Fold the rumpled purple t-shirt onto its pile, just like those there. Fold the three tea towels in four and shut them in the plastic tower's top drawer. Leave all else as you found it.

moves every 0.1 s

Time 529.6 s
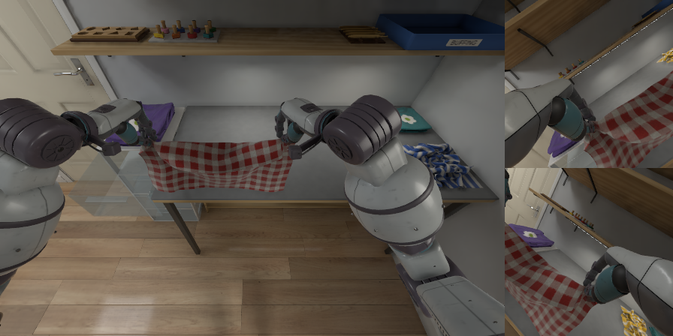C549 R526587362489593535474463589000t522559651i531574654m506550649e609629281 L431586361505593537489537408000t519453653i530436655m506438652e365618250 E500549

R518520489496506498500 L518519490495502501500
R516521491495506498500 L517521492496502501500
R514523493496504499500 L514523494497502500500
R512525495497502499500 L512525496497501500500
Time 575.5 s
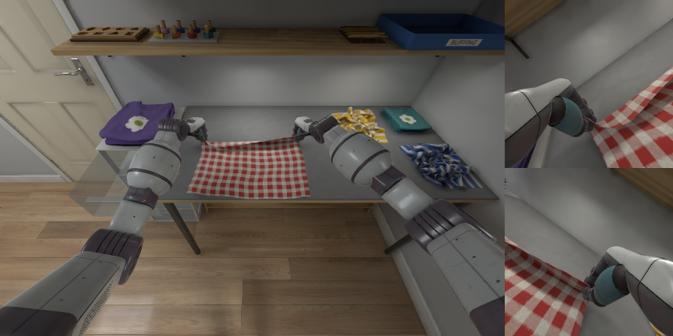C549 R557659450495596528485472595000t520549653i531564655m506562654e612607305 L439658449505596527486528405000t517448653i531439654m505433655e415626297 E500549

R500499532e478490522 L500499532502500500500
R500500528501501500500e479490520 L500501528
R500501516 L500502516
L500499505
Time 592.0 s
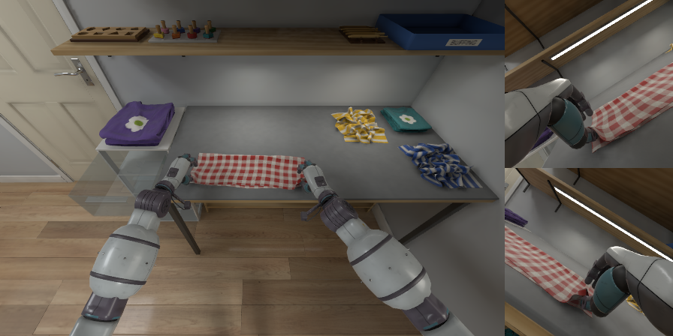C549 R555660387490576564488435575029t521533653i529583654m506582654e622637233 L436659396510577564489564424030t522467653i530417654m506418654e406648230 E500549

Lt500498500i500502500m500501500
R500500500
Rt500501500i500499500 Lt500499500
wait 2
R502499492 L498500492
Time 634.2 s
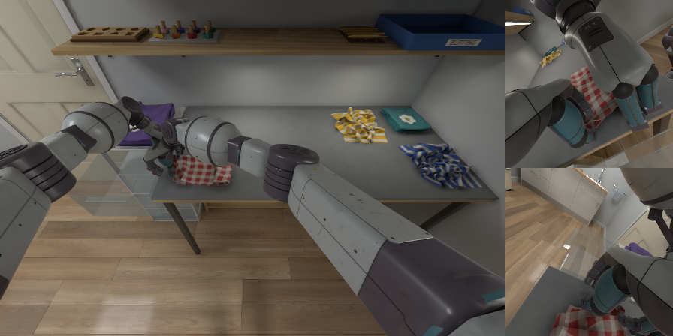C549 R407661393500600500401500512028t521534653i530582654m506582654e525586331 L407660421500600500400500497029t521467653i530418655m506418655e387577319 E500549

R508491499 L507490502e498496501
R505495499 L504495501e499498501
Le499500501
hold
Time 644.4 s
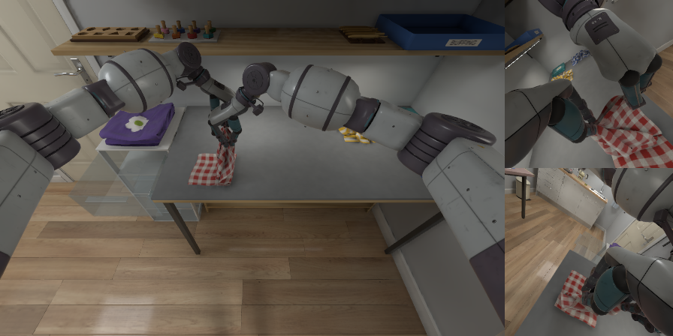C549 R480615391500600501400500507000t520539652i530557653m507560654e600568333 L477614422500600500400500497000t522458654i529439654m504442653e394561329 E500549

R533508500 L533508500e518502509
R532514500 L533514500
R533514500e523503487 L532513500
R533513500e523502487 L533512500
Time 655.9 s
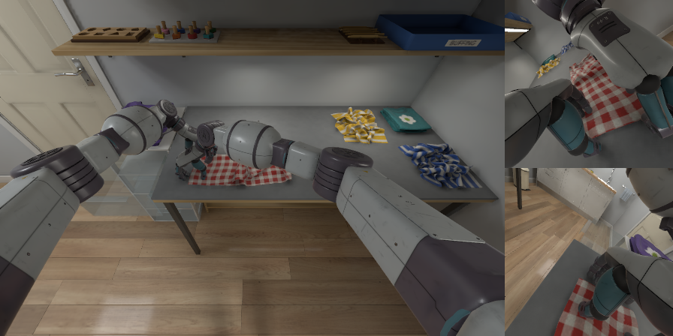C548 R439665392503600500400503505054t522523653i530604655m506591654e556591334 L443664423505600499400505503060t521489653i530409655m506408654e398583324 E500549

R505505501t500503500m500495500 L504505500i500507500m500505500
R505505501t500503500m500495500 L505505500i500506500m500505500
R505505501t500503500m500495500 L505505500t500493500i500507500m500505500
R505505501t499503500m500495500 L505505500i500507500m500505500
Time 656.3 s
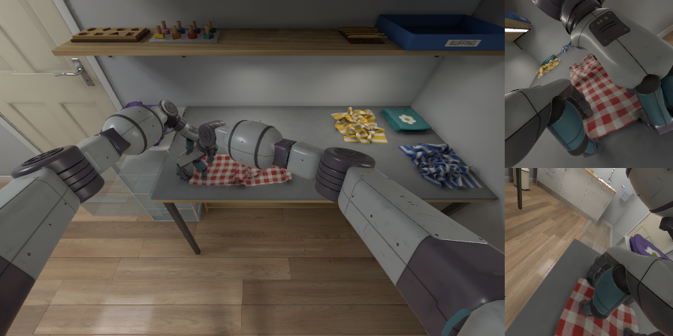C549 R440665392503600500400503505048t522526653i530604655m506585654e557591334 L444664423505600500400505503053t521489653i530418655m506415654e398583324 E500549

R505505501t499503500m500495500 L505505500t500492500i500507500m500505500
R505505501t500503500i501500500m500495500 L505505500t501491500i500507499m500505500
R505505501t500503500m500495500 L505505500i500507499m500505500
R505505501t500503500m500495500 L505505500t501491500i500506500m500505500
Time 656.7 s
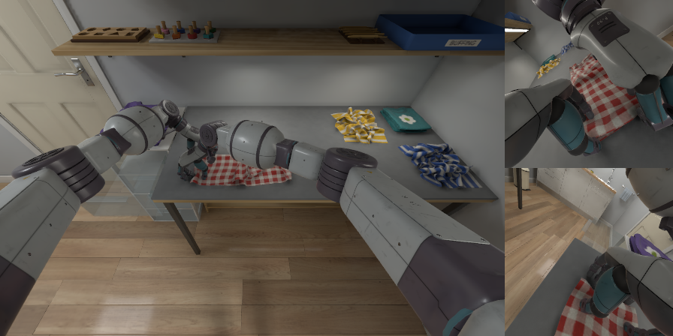C549 R441665392503600500400503505043t521530653i530607655m506579655e558591333 L445664423505600500400505503043t521487653i530427654m506421654e398583324 E500549

R505505501t500503500i500499500m500495500 L505505500t500490500i500504500m500505500
R505505500t500503500i500499500m500495500 L504505500t500490500i500505500m500505500
R505505500t500503500i500499500m500495500 L504505500t500489500i500505500m500505500
R505504501t500503500m500495500 L505505500t500489500i500505500m500505500
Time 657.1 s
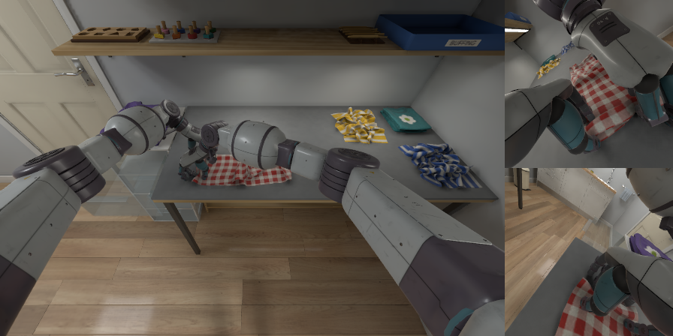C549 R443665391503600500400503505038t521533653i530610654m506573655e560591333 L446664423505600500400505503033t521483654i530432655m506427655e399583324 E500549

R505504501t500503500i500498500m500495500e501496502 L506505500t500489500i500506500m500505500
R505504501t500503500m500495500 L505505499t500489500i500506500m500505500
R504505501m500494500 L505506499t500488499i500505499m500505500
R504505500t500502500m500494500 L504506500t500488499m500505500
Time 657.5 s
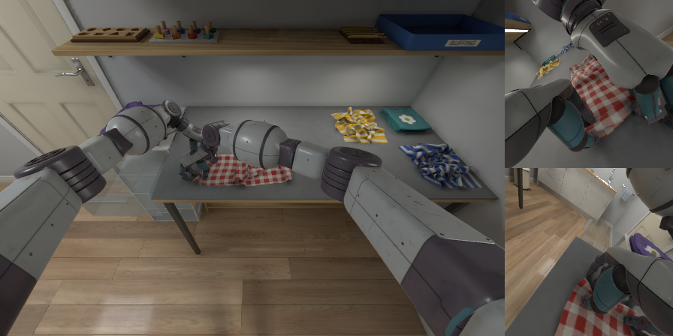C549 R444665392503600500400503505032t522536653i530611654m506566655e561590334 L447664423506600500400506503018t521475654i530441654m506434655e399583324 E500549

R505504500t500503500i500497501m500494500 L505506500t501488500m500505500
R505504501m500495499 L504505500t500490500m500505500
R504505501t500503500i500498500 L504505500t500490500
R504505501t500503500i500499500 L503506500t500488499
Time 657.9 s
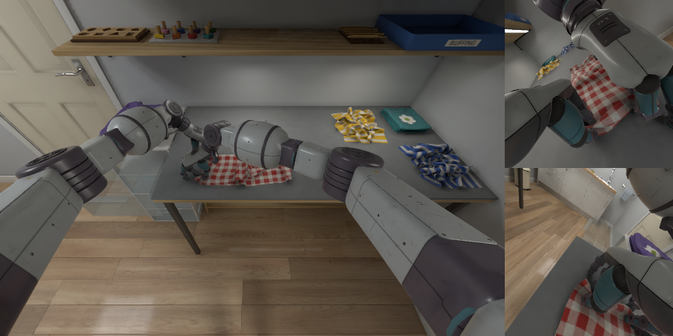C549 R445665392503600500400503505028t522539653i530613654m506562655e562590334 L449664423506600500400506503007t521468654i530442653m506439655e399583324 E500549

Rt500503500 Lt500488499
Rt500503500 Lt500487499
Rt500504500 Lt501486497i500502499m500504498
Lt502471491i499512495m501508495
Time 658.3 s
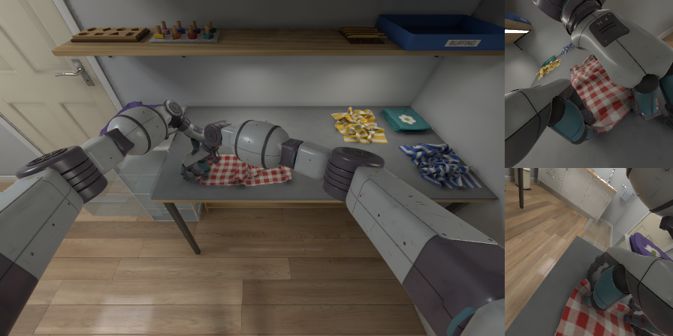C549 R445665392504600500400504504027t522541654i530614654m506562655e562590334 L449664423506600500400506503002t522463655i530442653m506438655e400583324 E500549

Rt499505500 Lt504459484i499520490m501513493
Rt499505499 Lt504456481i499522488m501514492
Rt500501499m500498499 Lm501512494
Rt501514495i499488501m501493497 L501505500t504458482
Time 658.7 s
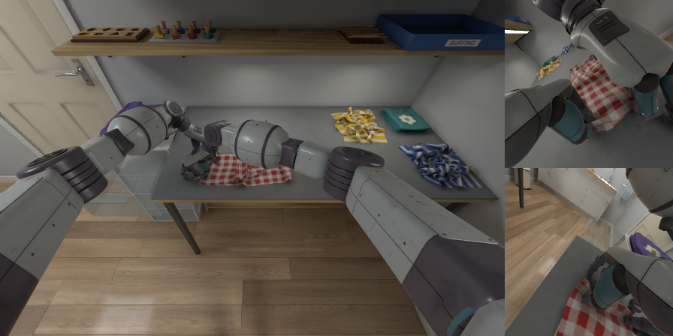C549 R445665392504600500400504504024t522543653i530614654m505563655e562590334 L449664423507600500400507503000t523460654i529441654m510442653e400584324 E500549

Rt503527489i499478500m501489494
R501500500t504536484i499471499m501486493 L500501499m497510494
R500495500m501486492 L498495499
R498489500t501524489i500486498 L497489500e492492500
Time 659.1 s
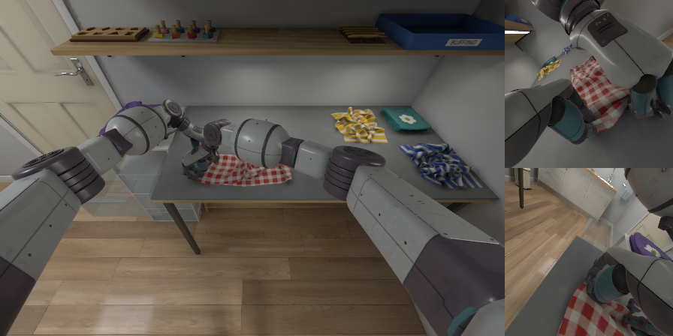C549 R445664391504600500400504504000t526573642i529588654m505556652e562590333 L449662422507600499400507503000t523460654i529440654m510442654e398583322 E500549

R496485499t499510496i500492498m502493496 L497485501
R497484498t500510496i500491498 L497484500
R497484499t500511496i500490498 L497484500
R497484499t500511495i500490497 L497483500
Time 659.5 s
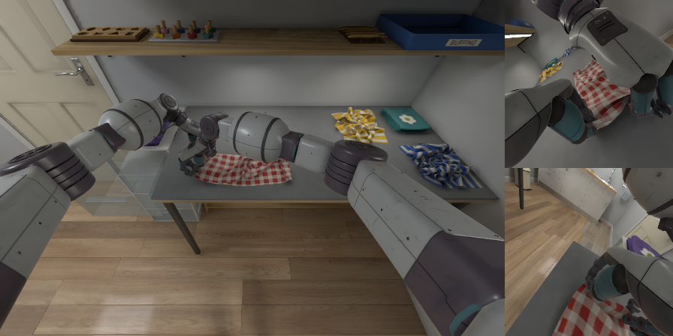C549 R444656391505600500400505504000t526575643i530589654m505556652e563586335 L447655422507600500400507503000t523460654i529440654m510442654e395580323 E500549

R497484499i500488497e500489504 L497483501
R497483499t500511494e501488505 L496483501
R497483500 L496482501
R497485498 L497483500
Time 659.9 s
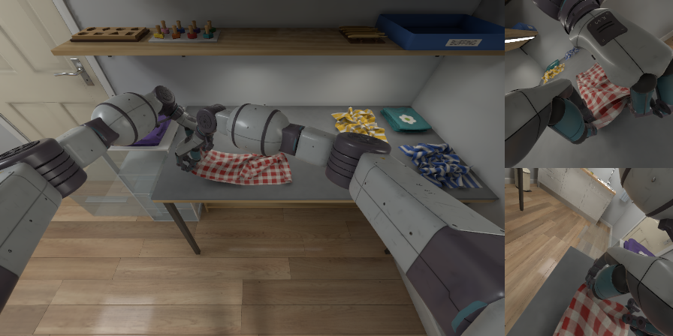C549 R443649391505600500400505504000t526576643i530589654m504556653e563582337 L446648422507600499400507503000t523460654i529440654m510442654e392577322 E500549

R497483499 L498482501
R498487499 L498487501
hold
hold
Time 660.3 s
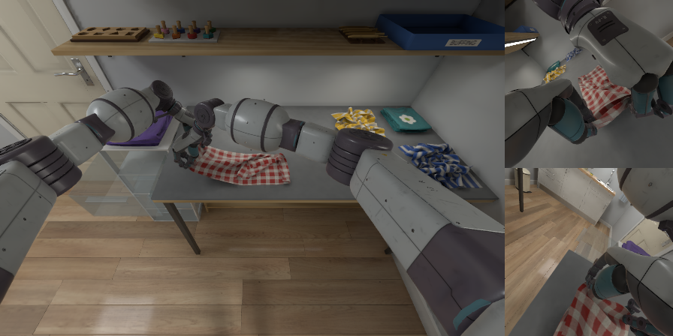C549 R442645391505600500400505504000t526576644i530589654m504556653e563580338 L445644422507600499400507503000t523460654i529440654m510442654e390575322 E500549

hold
hold
hold
hold
R508489498500501503500 L503487499500499498500e494493499
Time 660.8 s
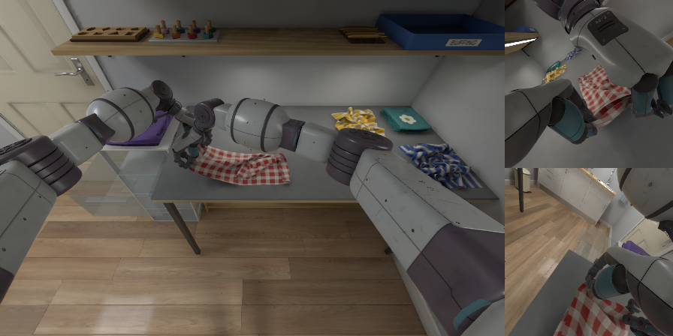C549 R442645391504600500400504504000t526576644i530589654m504557653e563580337 L446644422507600499400507503000t523460654i529440654m510442654e390575322 E500549

R516477498500501505500 L507474498500498497500
R522469498500501507500 L508466498500498496500
R521471496500501507500 L510468497500499495500
R521473497500501507500e532496496 L508469498500499495500
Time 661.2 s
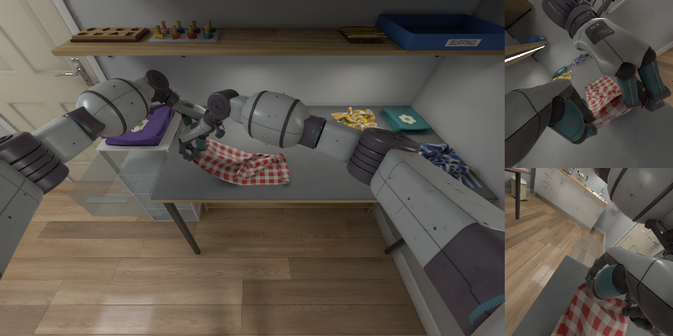C549 R450632391495600501400495506000t525576644i530589654m504557653e575579337 L449630421513599500401513500000t523460654i529440654m510442654e385571320 E500549

R520472498500501507500 L508468499500498495500
R520471498499501506500 L507469499500498495500
R520472497499500506500 L509469498500499495500e493490499
R522471496500500506500 L514467498500499495500
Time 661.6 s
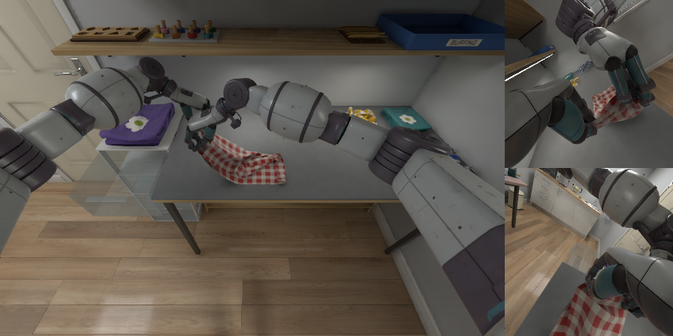C549 R458619390485599502401485506000t525576644i530589654m504557653e588577334 L454617420520598500402520498000t523459654i529440654m510441654e382568319 E500549

R524471496500500506500 L519466498500500496500
R525472496500501506500 L522468498500500495500
R525472496499501506500e528494491 L522467499500500495500
R525472496499500505500 L521468499500500495500
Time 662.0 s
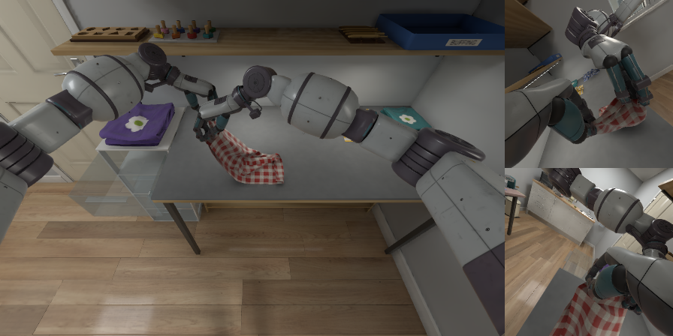C549 R468607389477597502403477507000t525576644i530589654m504557653e600575330 L463604419526597500403526497000t523459654i529439654m510441654e382565319 E500549

R524470496500500505500 L521466499500500495500
R524471495500500506500 L522468498500500495500e503491505
R525472496499500506500 L522468498500500495500e504490505
R526472496499500506500 L522467498500500495500e505491505
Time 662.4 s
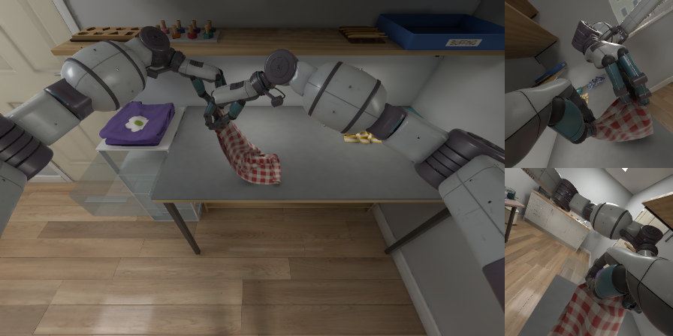C549 R478594387469595503405468506000t525577644i530589654m504557653e610574326 L473590418533595500405533497000t523459654i529439654m510441654e383562321 E500549

R525471496500500505500 L522467498500500495500e506493506
R524472496500500505500 L521469498500500495500e506494506
R524472496499500505500 L521468499501500495500e506493506
R524473496499500505500 L522468499501500496500e507492507
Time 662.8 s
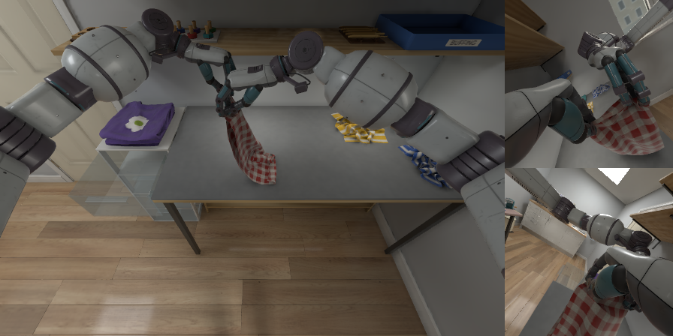C549 R488581386461592503408461506000t525577644i530589654m504557653e619572322 L483577416539592501408539497000t523459654i529439654m510441654e385559323 E500549

R525475496499500504500 L522471498500500496500e508493507
R525476496500501503500 L522473498500501496500e509493507
R524474497500501503500 L521471499500500496500
R524475496499500504500 L522472499500500496500
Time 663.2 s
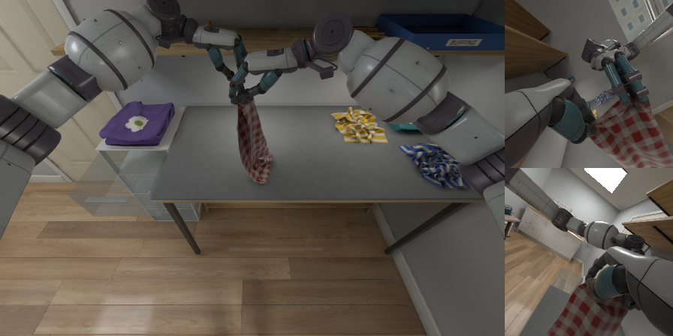C549 R498570385457590504410456506000t525577644i530589654m504557653e626569317 L493566415543590500410543497000t523459654i529439654m510441654e389556326 E500549

R524476496499500504500 L522472498500500496500
R524476497500500503500 L522473498501500497500
R524475496500500503500e515491490 L522473498501500497500e510490507
R524475496499500503500e515490490 L522472498500500496500e510489507
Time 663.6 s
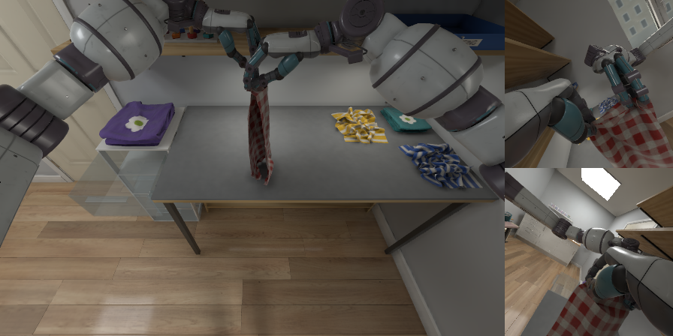C549 R508559384452588504413452505000t525577644i530589654m504557653e632567313 L503555414548588501412548498000t523459654i529439654m510441654e393553329 E500549

R525474496499500503500 L522471498500500496500e511490507
R524475496500500503500 L522473498500500496500e512492507
R522477497500500503500 L521474499501500496500e512492507
R515486498 L512483500
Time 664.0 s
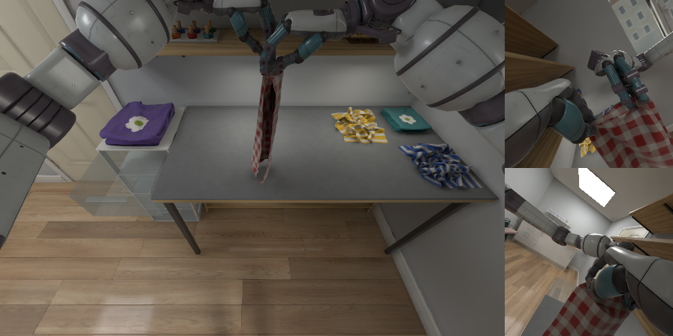C549 R517549383448585504415448505000t525577643i530589654m504557653e637564309 L512544413552585501415552498000t523459654i529439654m510441654e397550332 E500549

R506496499499500501500 L503493501500500499500
hold
hold
hold
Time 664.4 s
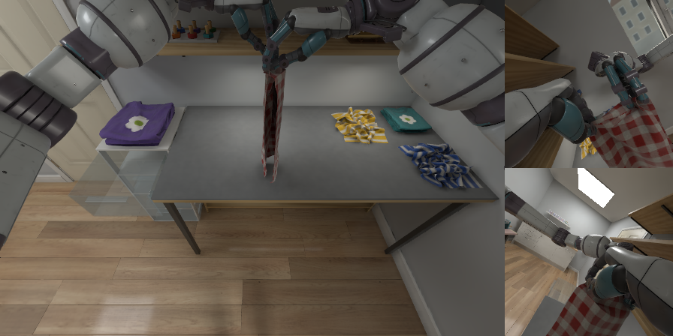C549 R518549382448585504415448505000t525577643i530589654m504557653e638564309 L513543413552585501415552498000t523459654i529439654m510441654e398549332 E500549

hold
hold
hold
hold
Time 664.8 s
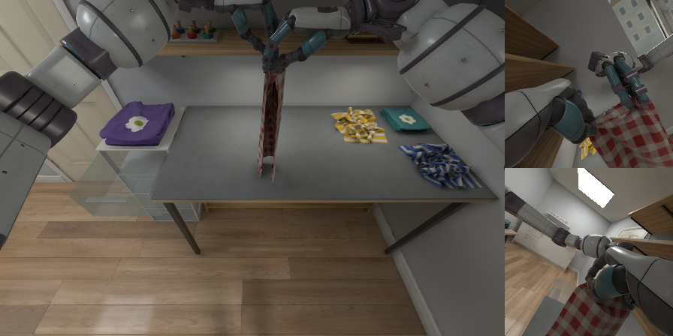C549 R518549383448585504415448505000t525577643i530589654m504557653e638564309 L513543413552585501415552498000t523459654i529439654m510441654e398549332 E500549

hold
hold
hold
hold
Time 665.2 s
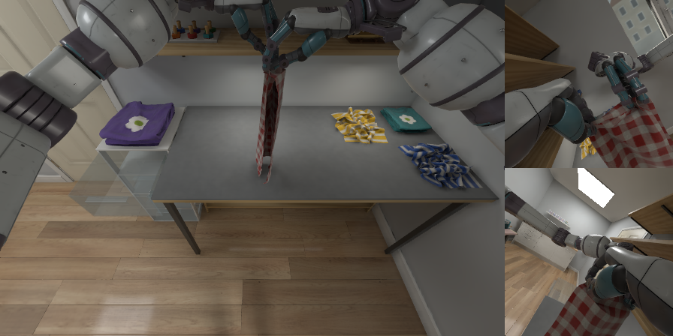C549 R518549383448585504415448505000t525577643i530589654m504557653e638564309 L513543413552585501415552498000t523459654i529439654m510441654e398549332 E500549

hold
hold
hold
hold
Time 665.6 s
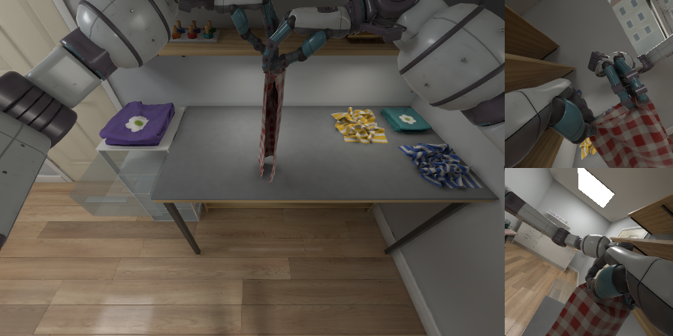C549 R518549383448585504415448505000t525577643i530589654m504557653e638564309 L513543413552585501415552498000t523459654i529439654m510441654e398549332 E500549

hold
hold
hold
hold
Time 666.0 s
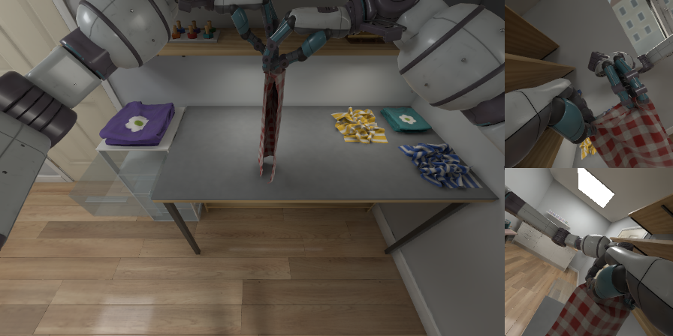C549 R518549383448585504415448505000t525577643i530589654m504557653e638564309 L513543413552585501415552498000t523459654i529439654m510441654e398549332 E500549

hold
hold
hold
hold
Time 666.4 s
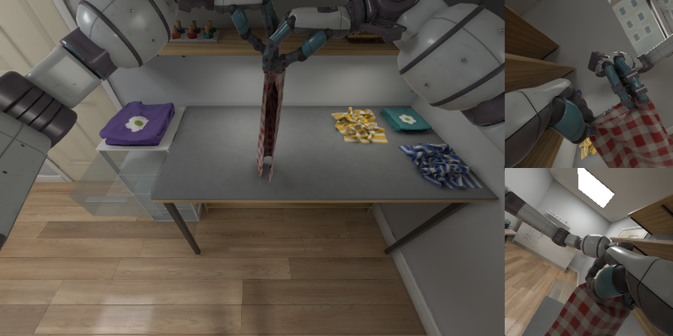C549 R518549383448585504415448505000t525577643i530589654m504557653e638564309 L513543413552585501415552498000t523459654i529439654m510441654e398549332 E500549

hold
hold
hold
hold
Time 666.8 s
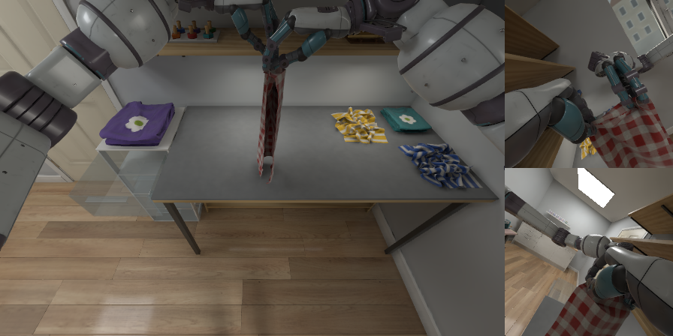C549 R518549383448585504415448505000t525577643i530589654m504557653e638564309 L513543413552585501415552498000t523459654i529439654m510441654e398549332 E500549

hold
hold
hold
hold
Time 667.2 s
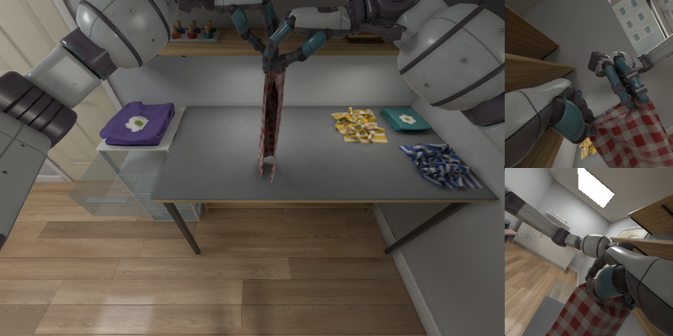C549 R518549383448585504415448505000t525577643i530589654m504557653e638564309 L513543413552585501415552498000t523459654i529439654m510441654e398549332 E500549

hold
hold
hold
hold
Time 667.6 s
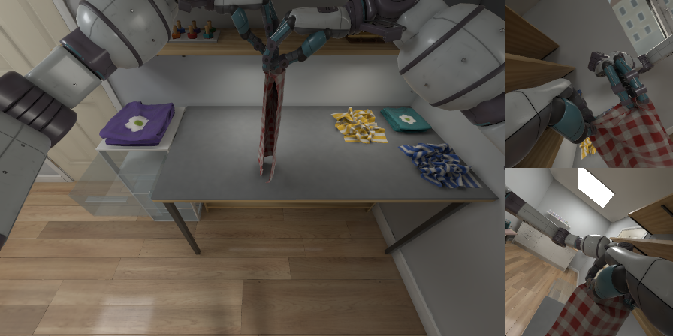C549 R518549383448585504415448505000t525577643i530589654m504557653e638564309 L513543413552585501415552498000t523459654i529439654m510441654e398549332 E500549

hold
hold
hold
hold
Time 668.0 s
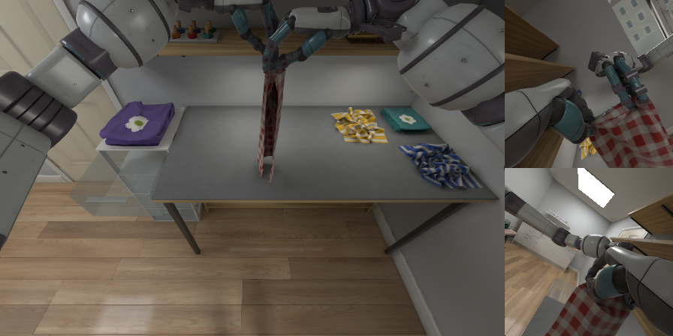C549 R518549383448585504415448505000t525577643i530589654m504557653e638564309 L513543413552585501415552498000t523459654i529439654m510441654e398549332 E500549

hold
hold
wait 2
R514503501 L513501503
R528505503 L527503505
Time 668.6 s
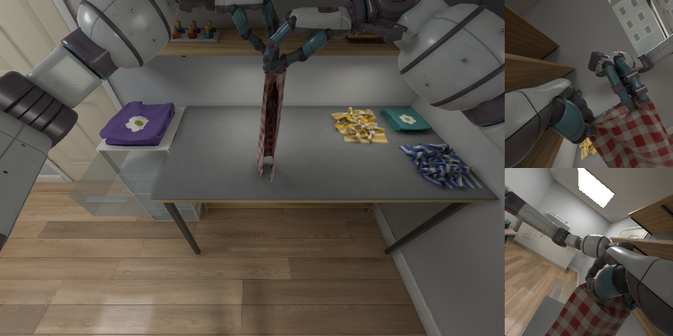C549 R520549383448585504415448505000t525577643i530589654m504557653e639564308 L515543413553585501415553498000t523459654i529439654m510441654e400549333 E500549

R536507504 L536505506
R538507505 L537505506e524497510
R536507504 L534505506e524496509
R534506504 L532504506e524497509
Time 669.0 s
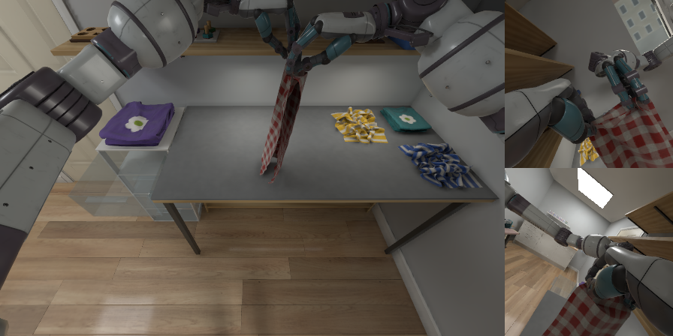C549 R534551385447585504415447505000t525577643i530589654m504557653e643565302 L529546415552585500415552498000t523459654i529439654m510441654e410549337 E500549

R533505504e512498487 L532504506e526498509
R534507505e511498487 L533504506e526499508
R536506505e510498487 L534503506e527498507
R533508504e508499489 L531506505e525499506
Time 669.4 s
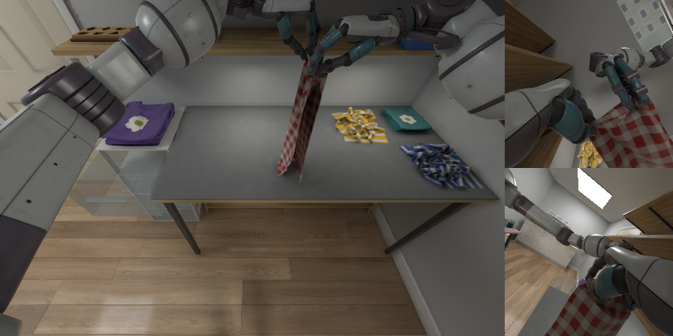C549 R549553387448585504415447505000t525577643i530589654m504557653e648565297 L544548417552585500415552498000t523459654i529439654m510441654e421548341 E500549

R514510504499501499500 L512510505
R493513503500501498500 L492512505
R481516503500500497500 L479515505
R479516503499500497500 L477515505
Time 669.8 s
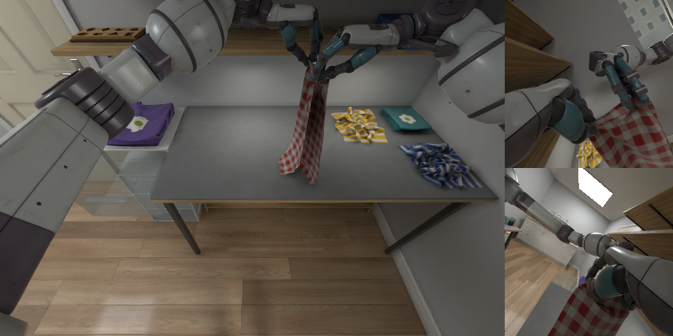C549 R549558388449586504414449505000t525577643i530589654m504557653e648566297 L544553418552585501415552498000t523459654i529439654m510441654e422551341 E500549

R481516503499500497500 L479515505
R483517502500501497500 L482516504
R481518501500501497500 L480517503e486507495
R477520500 L476518502500500501500
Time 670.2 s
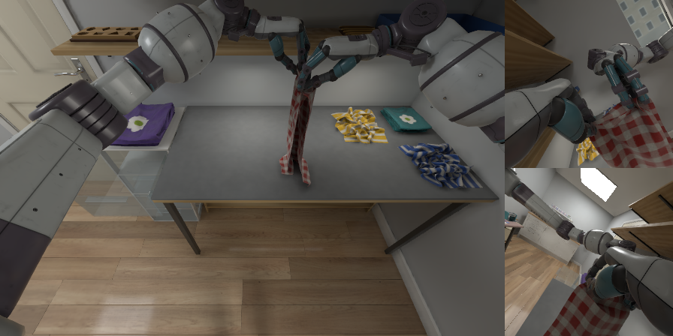C549 R541565389453588503412453506000t525577643i530589654m504557653e644568300 L536560419552585501415552498000t523459654i529439654m510441654e417556339 E500549

R474521501500500497500 L472519502
R473522501499500497500e491504509 L472521502500500501500
R473520501499500497500 L472520504
R475521501500501497500 L474519503500501501500
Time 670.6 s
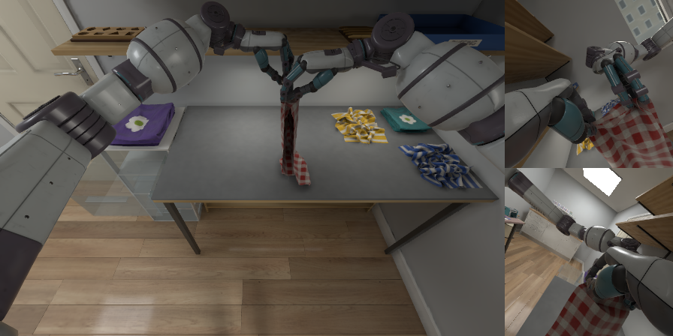C549 R531574390456590502410456506000t525577643i530589654m504557653e641570304 L526569420551586501414551498000t523459654i529439654m510441654e410561335 E500549

R475521500500501497500 L474520502
R475520500500500497500 L474520502500500502500e485506493
R474521501500500497500 L473520502e485505493
R474521501500501497500 L472519503e486506493
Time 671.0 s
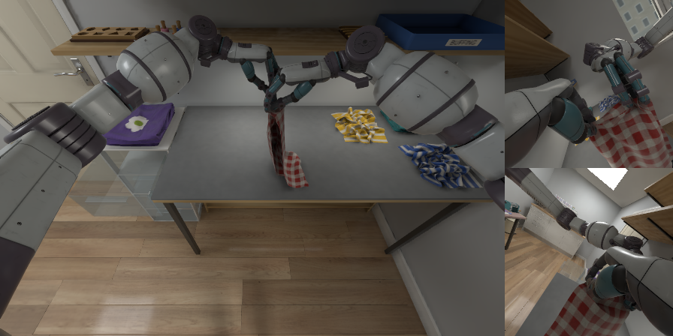C549 R520582390460592503408460505000t525577643i530589654m504557653e635573308 L515577420550587501413550498000t523459654i529439654m510441654e404564332 E500549

R474521501500501497500 L473520503500500501500
R475521500500500497500 L474520502
R475521501500500497500e487504510 L474519502500500501500
R475521501499501497500e486503510 L473521502500500502500
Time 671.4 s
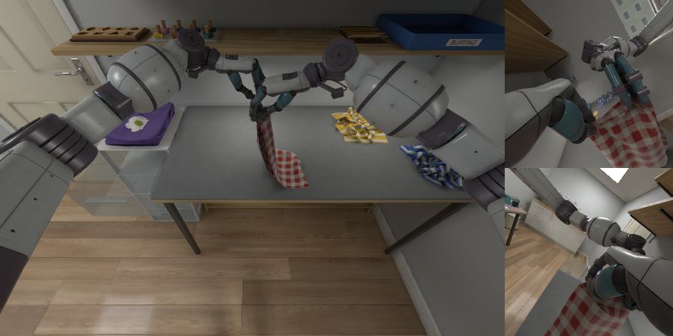C549 R509590390464593503407464506000t525577643i530589654m504557653e629575313 L504586420549587501413549498000t523459654i529439654m510441654e399568329 E500549

R475522500499501497500e486504510 L474522502
R477521499500500497500 L477520502500500502500
R486515499 L485514501
R495505500 L494503502
